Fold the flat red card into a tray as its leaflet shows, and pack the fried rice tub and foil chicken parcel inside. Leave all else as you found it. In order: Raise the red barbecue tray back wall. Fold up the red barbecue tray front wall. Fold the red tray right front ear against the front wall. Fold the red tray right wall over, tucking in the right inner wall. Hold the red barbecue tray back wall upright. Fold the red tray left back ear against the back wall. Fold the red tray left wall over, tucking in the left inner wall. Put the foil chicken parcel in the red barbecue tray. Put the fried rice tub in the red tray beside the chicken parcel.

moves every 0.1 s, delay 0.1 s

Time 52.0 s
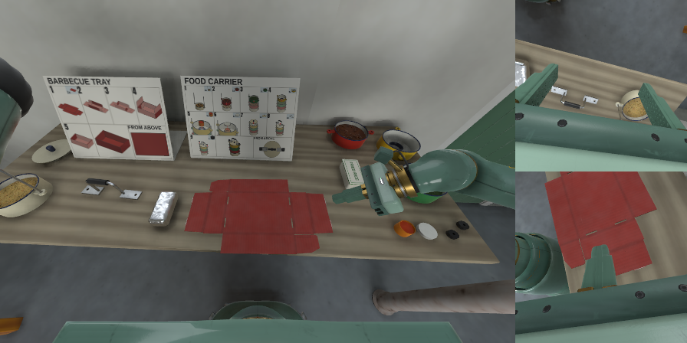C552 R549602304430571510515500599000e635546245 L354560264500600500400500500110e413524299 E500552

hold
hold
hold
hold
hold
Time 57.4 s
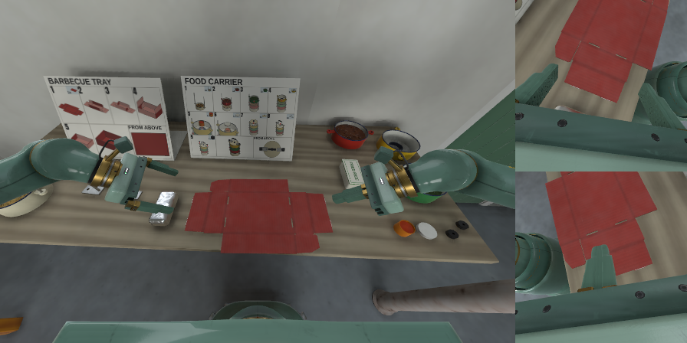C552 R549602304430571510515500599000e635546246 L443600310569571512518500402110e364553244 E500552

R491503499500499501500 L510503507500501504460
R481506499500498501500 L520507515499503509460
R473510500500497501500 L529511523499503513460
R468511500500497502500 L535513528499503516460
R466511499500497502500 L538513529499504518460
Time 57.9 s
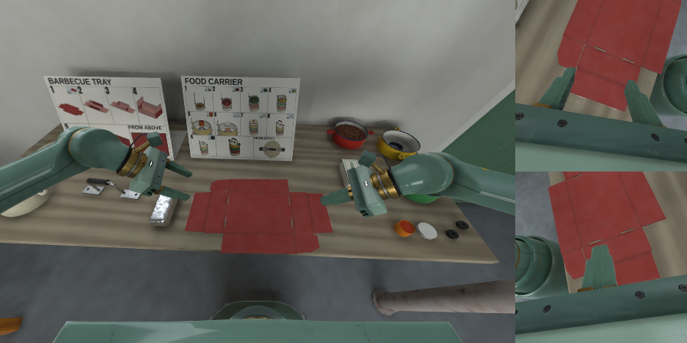C552 R540605304428569508511500599000e633550251 L453604317559580509514501401053e370561256 E500552

R466512499501497502500 L538513529499504518462
R465512498501497502500 L538513529499504518500
R465511498500497502500 L537513529500503518500
R465511499500496502500 L537513528500503518500
R466512499501496502500e479515523 L537513528499504518500
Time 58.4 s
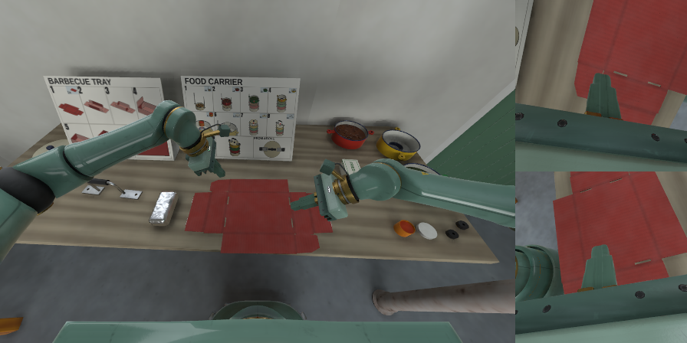C552 R521612303425567503505501600000e625559264 L474611333530595503506502400000e395564286 E500552

R468515499501497502500e479514521 L537513528499504518500
R470518499501498502500 L536515527500504517500
R474523499 L534523521500503512500
R479526499 L531530513501502507500
R486522499500500500500 L522529505501501504500
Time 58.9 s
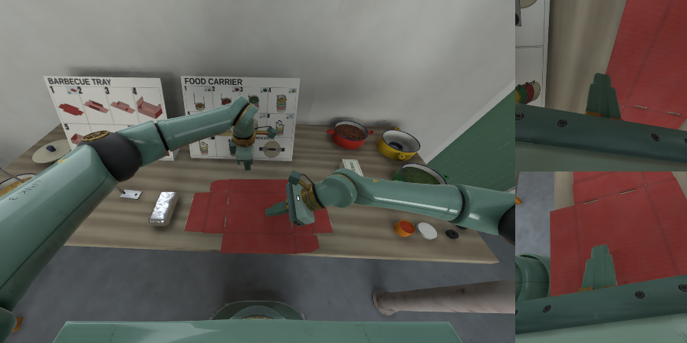C552 R505622303423564500500500600000e613568275 L493622346502600500499500400000e432558302 E500552

R491515499 L513522501501500501500
R496507500 L506511500
hold
hold
hold
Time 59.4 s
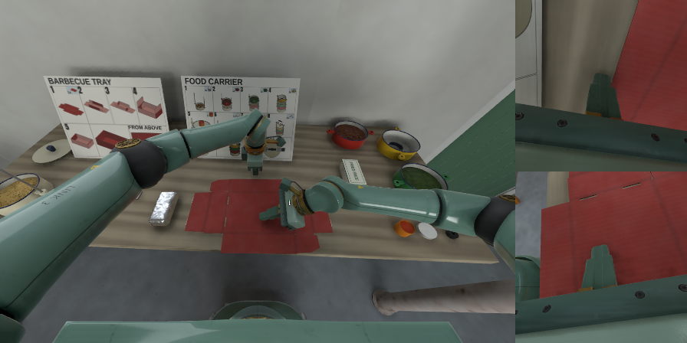C552 R501628303423564500500500600000e608573277 L498629347500600501499501400000e443562301 E500552

hold
L500500499
R501502500 L500502498
R502504500 L500504497
R502504499 L500504498
R501504499 L500504499
R500505500 L500505499
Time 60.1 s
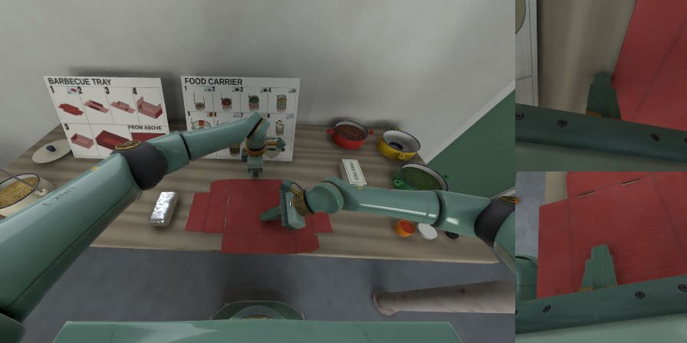C552 R502629303423564500500500600000e608573276 L498631347501600501499501400000e443563301 E500552

R500505500 L500505499
R500500500 L500499500
R500499499 L500497500
hold
hold
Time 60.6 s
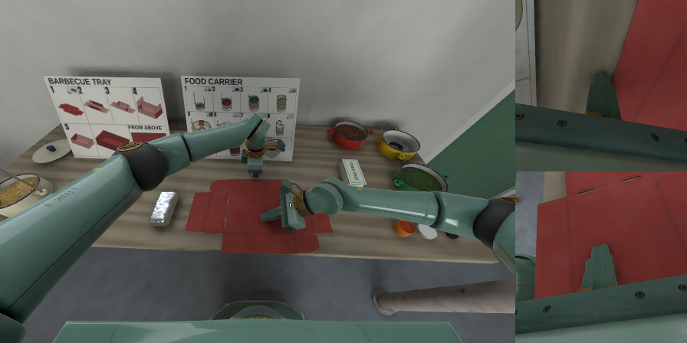C552 R502630303423564500500500600000e608574276 L498632347501600501499501400000e443564300 E500552

hold
R500500500
hold
L500501499
L500503499
L500504499
L500505499
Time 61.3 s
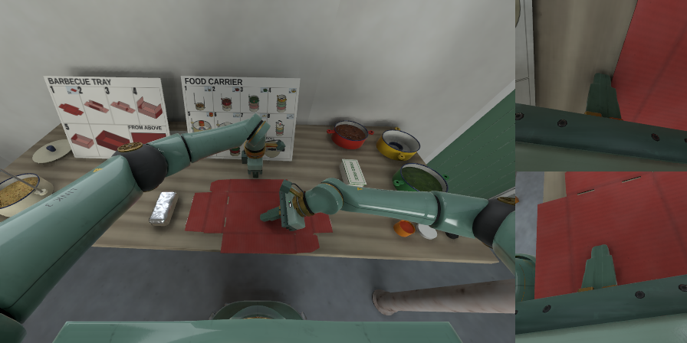C552 R502630303423564500500500600000e608574276 L498633346501600501499501400000e443564300 E500552

L500499500
hold
hold
L500500499
hold
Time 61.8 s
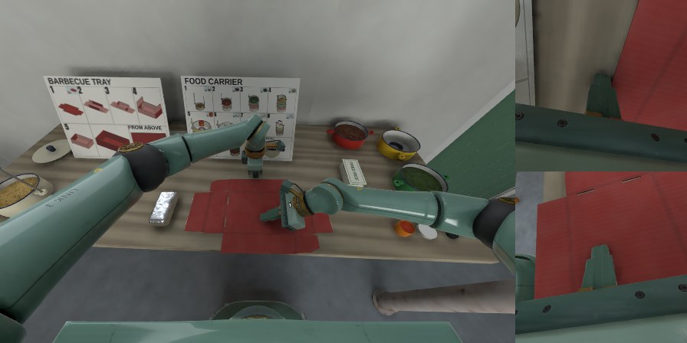C552 R502630303423564500500500600000e608574276 L498633347500600501499501400000e443564300 E500552

hold
R500502501 L501500499
R501504502 L501500498
R502506503 L501500498500500501500
R502508503 L500500498
R502510503500501499500 L500500497
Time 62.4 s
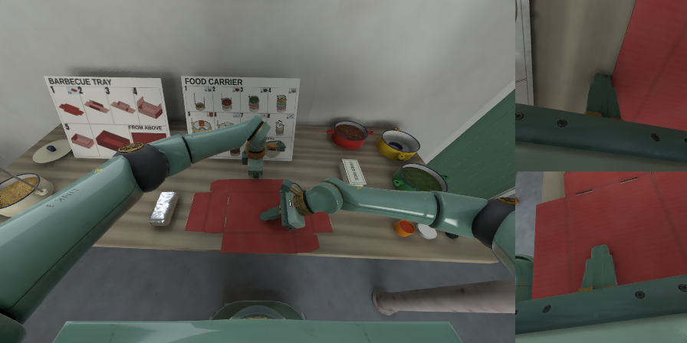C551 R502630304423564501500500600000e608574276 L498633346500600501499501400000e443564300 E500552

R502511502 L499500496
R502512501 L500500496
hold
L500500497
hold
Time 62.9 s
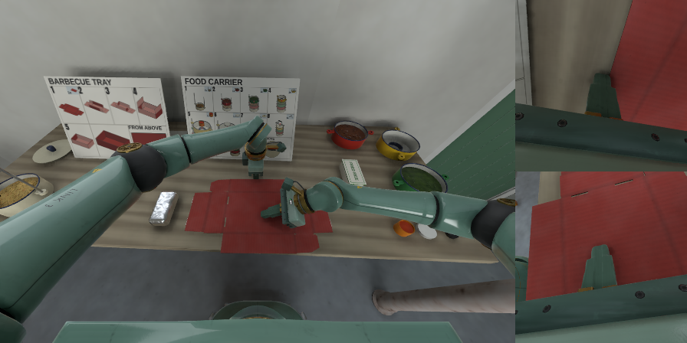C551 R503631306422562502501499600000e608575276 L498633345500600502499502400000e442564300 E500552

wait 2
L500500498
L500499498
L500497498
L500495498
L500494498
L500494497
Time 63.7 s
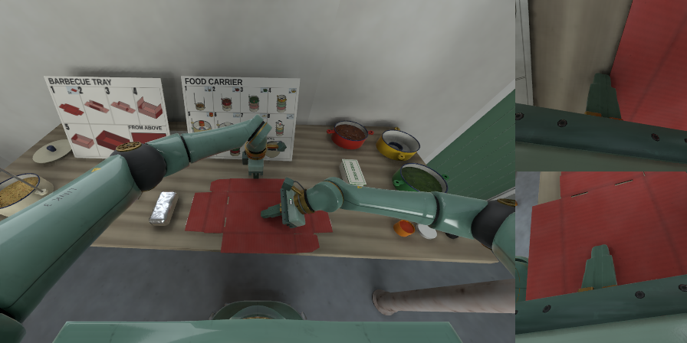C551 R503630306422562502501499600000e608575276 L499632345500600502499502400000e442564301 E500552

L500493497
L500492496
L500492496
L500491495
L500491495
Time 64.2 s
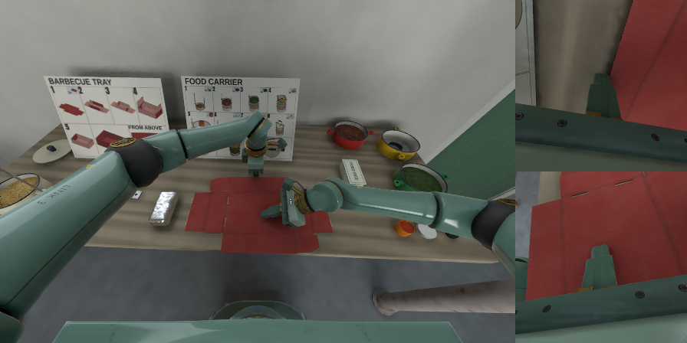C551 R503630306422562502501499600000e608575276 L498628345500600502499502400000e441562301 E500552

L500497502
L500503508499500500540
L500504502498500500540
L500502491497500500540
L499501485497500500540
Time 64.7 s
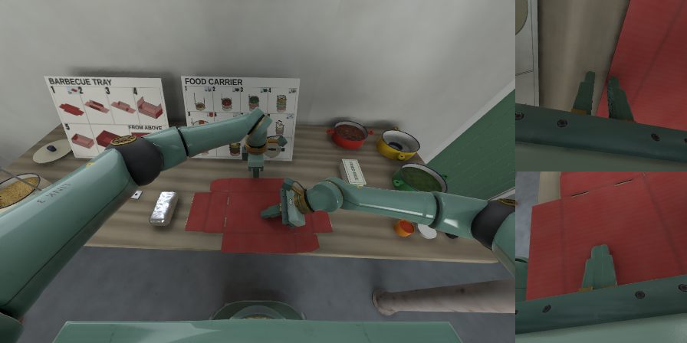C551 R502630306422562502501499600000e608575276 L499627345500600500499500400034e442561302 E500552

L499501483497500500537
L500501483497500500500
L500502485
L500506490498500500500
R501512498 L500511497
